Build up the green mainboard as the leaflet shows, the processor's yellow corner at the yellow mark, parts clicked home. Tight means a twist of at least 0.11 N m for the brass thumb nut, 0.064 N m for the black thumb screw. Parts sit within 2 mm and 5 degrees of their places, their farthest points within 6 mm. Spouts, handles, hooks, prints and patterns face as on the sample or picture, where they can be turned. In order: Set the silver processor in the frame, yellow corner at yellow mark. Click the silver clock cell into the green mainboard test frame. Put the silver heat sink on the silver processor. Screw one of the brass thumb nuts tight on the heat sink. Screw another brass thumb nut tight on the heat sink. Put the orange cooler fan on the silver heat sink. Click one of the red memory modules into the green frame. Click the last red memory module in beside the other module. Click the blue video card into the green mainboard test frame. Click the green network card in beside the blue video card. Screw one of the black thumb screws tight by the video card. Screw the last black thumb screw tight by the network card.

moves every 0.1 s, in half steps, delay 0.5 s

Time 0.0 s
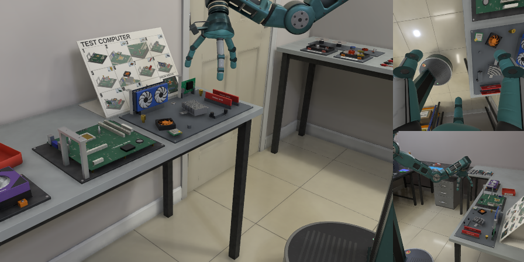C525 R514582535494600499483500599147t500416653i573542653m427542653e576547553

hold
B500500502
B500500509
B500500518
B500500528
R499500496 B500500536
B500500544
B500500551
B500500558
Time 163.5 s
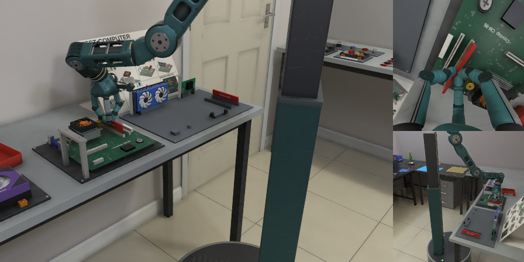C525 R429632544504600502432504427001t500486651i506503650m494503651e477559521

R503500500
R503500500
hold
hold
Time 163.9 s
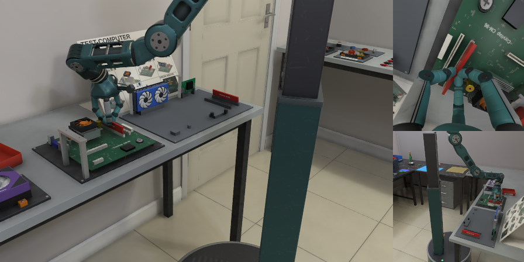C525 R429633544504600502432504427001t500486651i506503649m494503651e476558520

Rt500513493i486492490m516491489
R501500502t500501500i499500500m501500500
Rt500499500i501500500m499500500
Rt500499500i501501500m499501500
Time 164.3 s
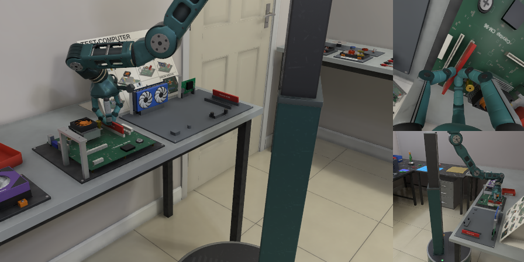C525 R429632544505600501432504427001t500486651i506503650m494503651e477559520

Rt500499499i501501499
hold
Rm500500499
hold
R501496502m499500499
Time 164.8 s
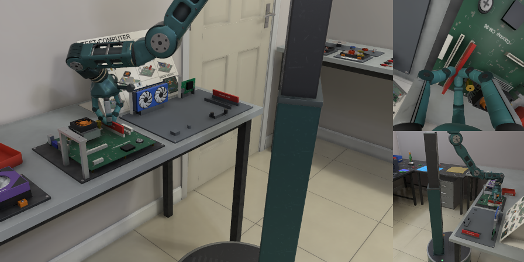C525 R429632544505600501432504427005t500484652i507504650m493504652e477559520

R501486502
R501478502
R503474503
R503480503i503502501m496502501
R500486500t500501501i504503502m494503501
Ri505503502m495503501
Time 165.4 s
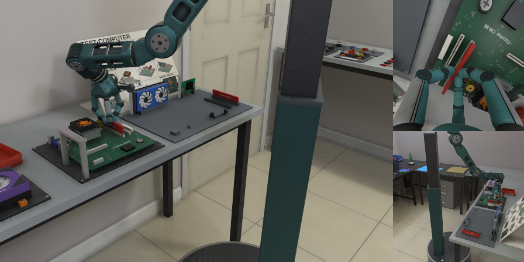C525 R429632544505600501432504427007t500483651i508505649m492505651e477559520

R499498498i504502502m497502501
hold
hold
hold
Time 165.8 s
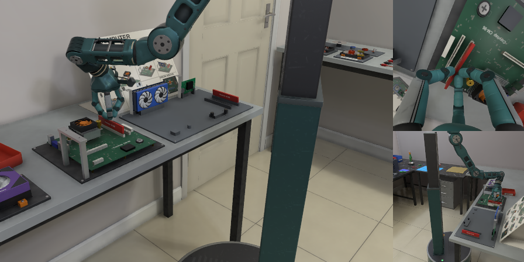C525 R430627544505600501432504427008t500483651i509505650m491505651e479560520

R512494514502500506500t500494500i506503500m494503500
R526488531505500512500t500493500
R548488551508500516500
R562490568514500522500
R573496577518500524500
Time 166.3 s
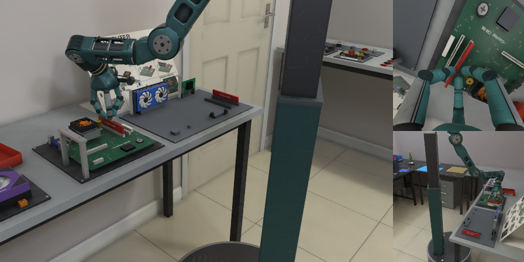C525 R429626544505600501432504427015t500484652i514508652m486508652e479560520

R574500576518500521500
R576502575520500517500
R576502575522500513500
R576502572521502506500
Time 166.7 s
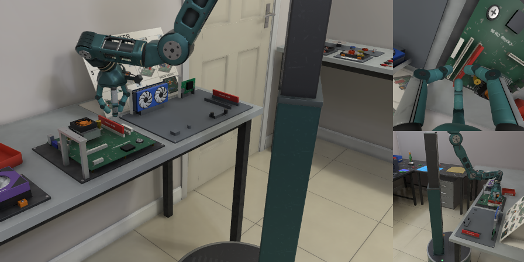C525 R435625551497600505432502427027t500478652i519511652m481511652e489565521

R578502571520502502500
R579502569516502497500
R579502569512502493500
R581502568509502489500
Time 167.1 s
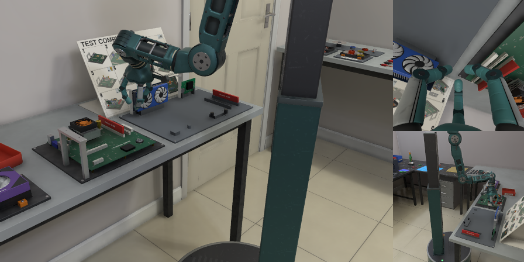C525 R450624568481597518432500427029t500477652i520511652m480511652e510571519

R582502567508502488500
R582502564504502489500
R584502563500504487500
R587502563496504485500
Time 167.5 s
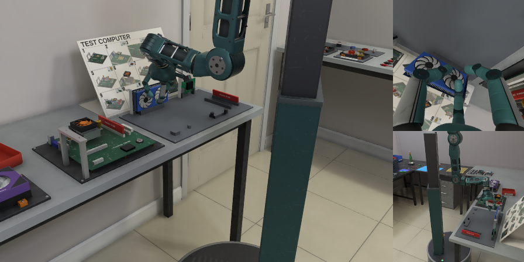C525 R468624584479593530431508428029t500477652i520511652m480511652e521573515

R587502563488502486500
R587502560481500487500
R589500559480500488500
R589502556477500491500
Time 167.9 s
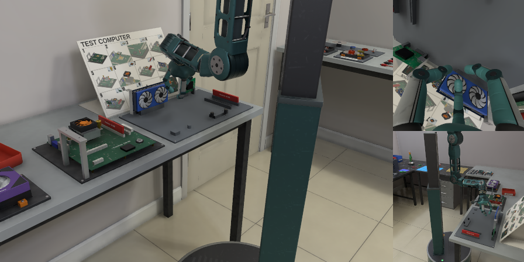C525 R486624599486593535432516429029t500477652i520511652m480511652e523573514

R586502550474500493500
R573502541476500496500
R554504530480500498500
R537504519487500497500
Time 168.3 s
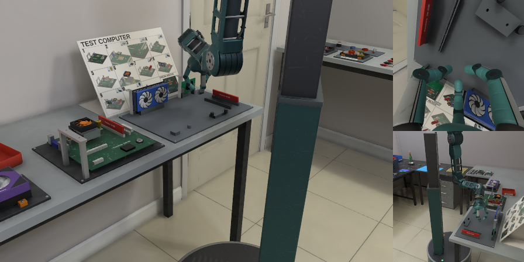C525 R506625612495596527432517428029t500477652i520511652m480511652e520572522

R524504514492500499500
R515504508
R508504504
R504504502499500498500
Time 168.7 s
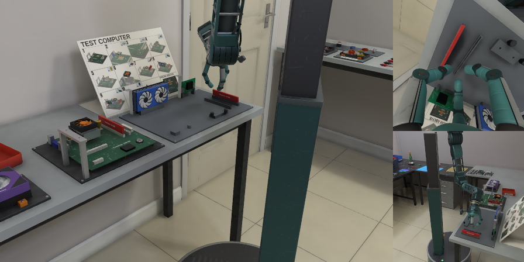C525 R524626623499600508433506426029t500477652i520511652m480511652e520569539

hold
hold
hold
hold
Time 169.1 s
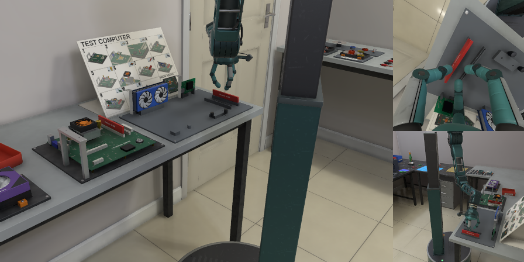C525 R530627626500600501433500426029t500477652i520511652m480511652e522566546

R500508497501502502500
R499518496
R499526496500502500500
R499528498
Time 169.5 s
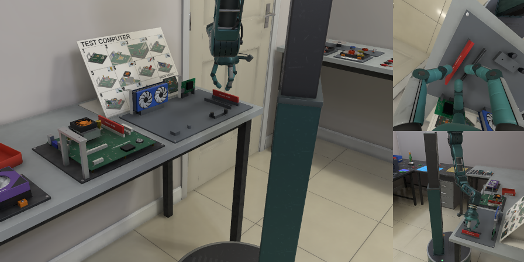C525 R531627626500600500433500426029t500477652i520511652m480511652e522566547

R500524500
R500516500
R500508500
hold
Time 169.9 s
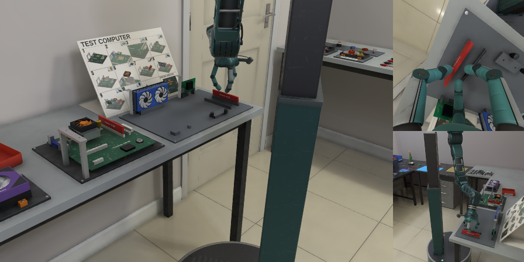C525 R531630625500600500432500426029t500477652i520511652m480511652e522566547

hold
Rt500502500i498499500m502499500
Rt500504500i496498500m504498500
hold
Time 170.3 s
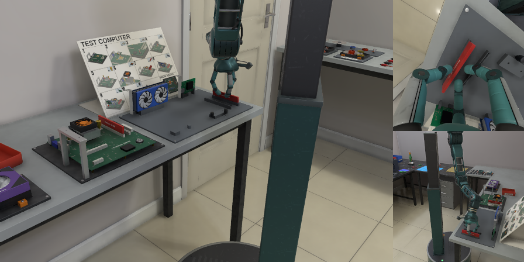C525 R531635625500600500432500427029t500477652i520511652m480511652e522566547

Rt500504500i496498500m504498500
Rt500504500i496498500m504498500
Rt500504500i496498500m504498500
Rt500504500i496498500m504498500
Rt500499500i496498500m504498500
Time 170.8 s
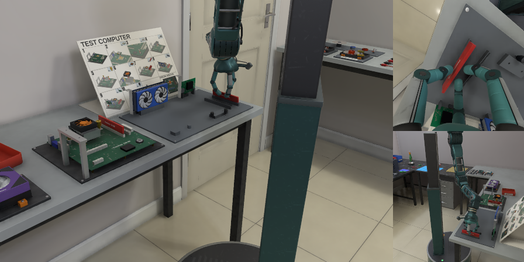C525 R531635625500600500432500427024t500479652i518510652m482510652e522566547

Ri496498500m504498500
Ri496498500m504497500
Ri496498500m504497500
Ri496497500m505497500
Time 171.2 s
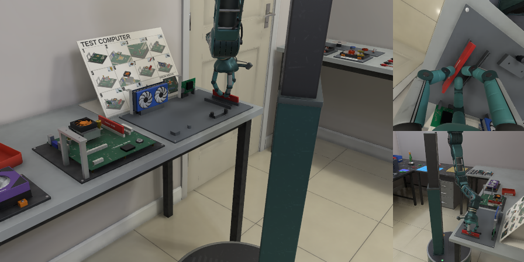C525 R531635625500600500432500427015t500483652i513508652m487508652e522566547

Ri495497500m505497500
Rt500505498i494496496m507496496
Rt500515493i482490486m518489486
Rt500524487i472484475m528484475
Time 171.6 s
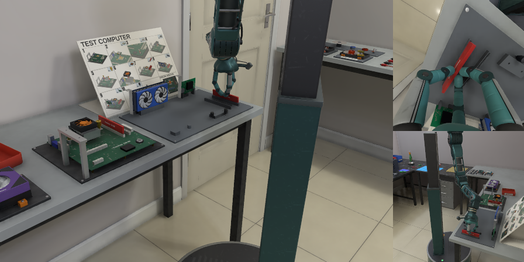C525 R531635625500600500432500427009t500482652i509505653m491505653e522566547

Rt500524485i471483473m530483472
R500496500t500524486i471483474
R500492500
R500486500
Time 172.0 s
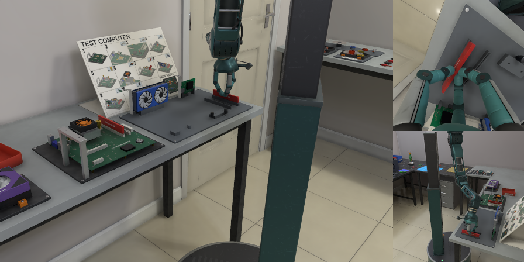C525 R531635625500600500432500427004t500483652i507504653m494504653e522566547

R500482500
R500482500
R500486500
R500492500
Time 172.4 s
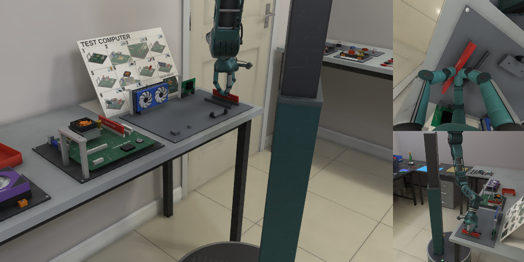C525 R531634626500600500432500427001t500485651i505503651m495503652e522566547

hold
hold
R499476498
R497450500
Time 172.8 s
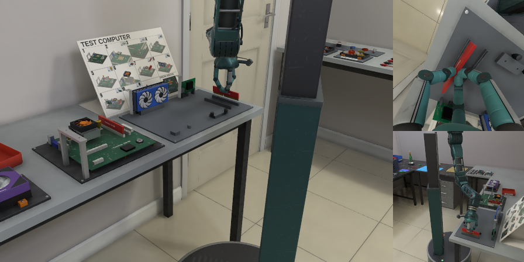C525 R531631626500600500432500427001t500486651i505503651m495503652e522566547

R493428498503500500500
R487414497506500500500
R476408496510500499500
R462406495514500501500
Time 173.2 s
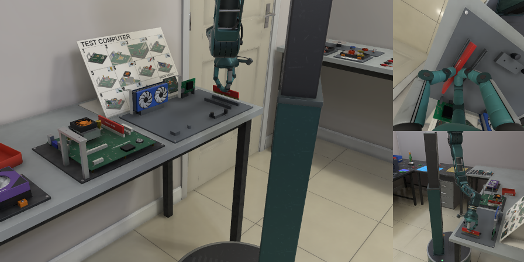C525 R531630625500600500432500427001t500486651i505503651m495503652e522566547

R443416491524500504500
R426432486531500506500
R411460478533498509500
R403484472537498513500
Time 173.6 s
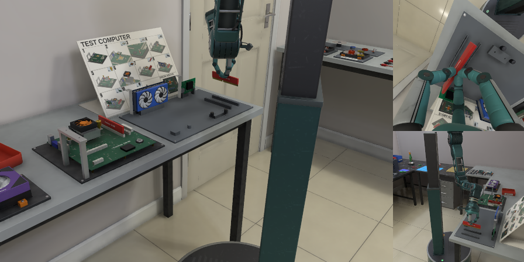C525 R529613625500600504432503427001t500486651i505503651m495503652e521567545

R402506467534498519500
R402518464528496521500
R406522459520496520500
R409522454512494521500
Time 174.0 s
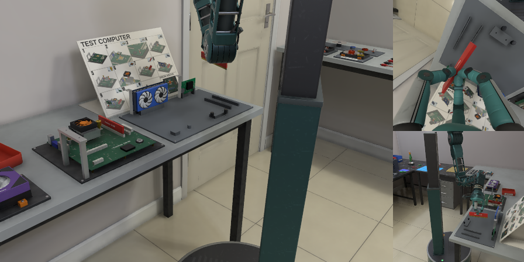C525 R515596624497597524432515429001t500486651i505503651m495503652e518568539

R411522450505494522500
R414522444498494520500
R416522437491494518500
R421520433489494515500
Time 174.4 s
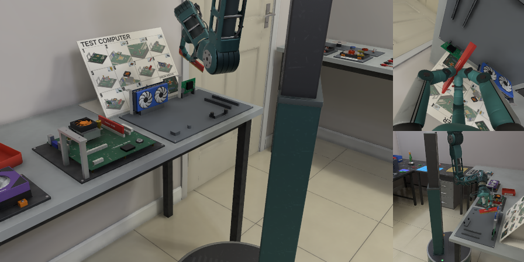C525 R493597616484588546431523432001t500486651i505503651m495503652e518572524

R425520430483494511500
R430520426480494507500
R431518424476494502500
R434518422471494496500
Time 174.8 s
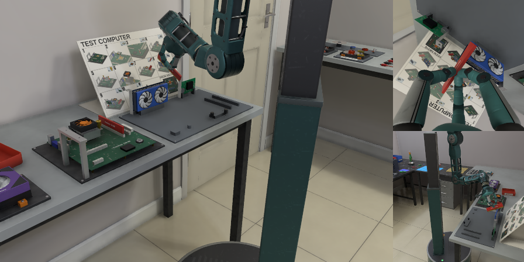C525 R473602605470583547431515429001t500486651i505503651m495503652e520573517

R439518418467494489500
R442520415467496483500
R445524413469498479500
R449528415469498476500
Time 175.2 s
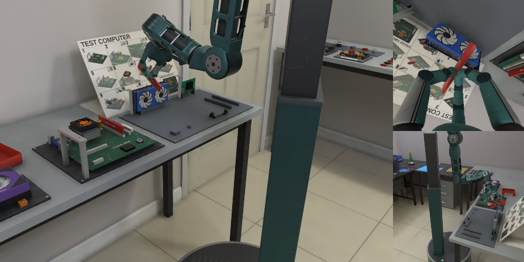C525 R456606588462586535433501426001t500486651i505503651m495503652e519573517

R455536418474498472500
R463544424480498473500
R474548444486500480500
R483546464491500489500
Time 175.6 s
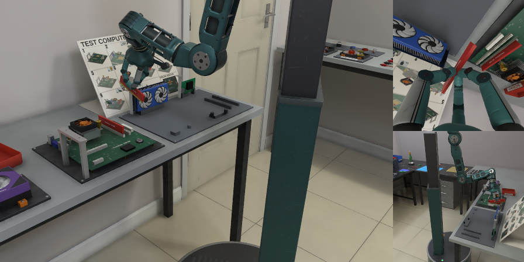C525 R443611569470595514434490425001t500486651i505503651m495503652e509571521

R493536482495500494500
R498526494
R499518498
R498510501
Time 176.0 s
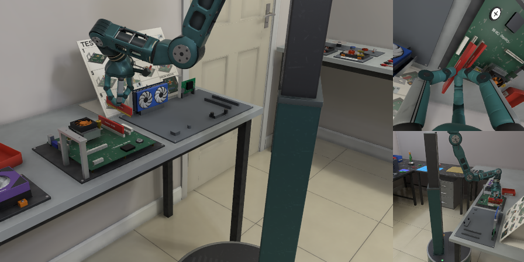C525 R435620552490599497433491426001t500486651i505503651m495503652e493567522

R500504500
hold
hold
hold
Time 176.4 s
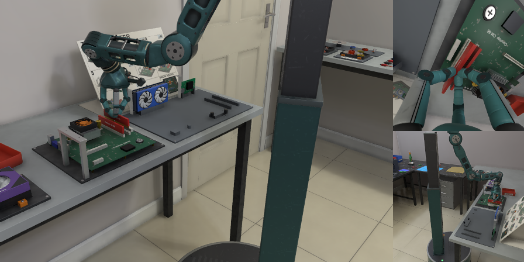C525 R433628548494600494432491427001t500486651i505503651m495503652e488565522

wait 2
R501500502502498499500
R501502502
R500506500
R498508501
